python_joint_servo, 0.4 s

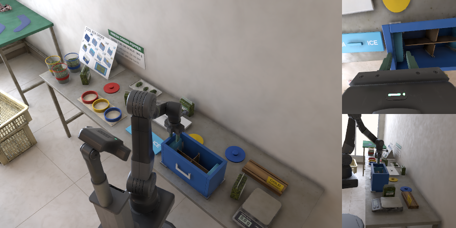R joints -11 20 107 0 53 27, 422 2 1003, 0 0 -100, -28 -96 0, 40. Torso joints 481. Base. Camera -535 -455 2261, 63 31 -71, 44 -90 0
arm.servo_j([-0.186, 0.341, 1.874, 0.001, 0.921, 0.472])
arm.gripper.move(0.040)
torso.move(0.481)
base.move(0.000, 0.000, 0.000)

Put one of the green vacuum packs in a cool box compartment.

arm.servo_j([-0.286, 0.328, 1.786, 0.001, 1.021, 0.504])
arm.gripper.move(0.035)
